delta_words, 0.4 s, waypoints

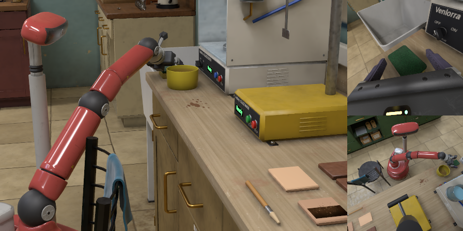R -27 515 2279, 31 50 81, 94 -7 -32, 106. Camera 1436, 0 30 95, 100 1 0

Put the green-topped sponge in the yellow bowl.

R left 1 down 18 away 2 tipnear 3 cw 9 close 15
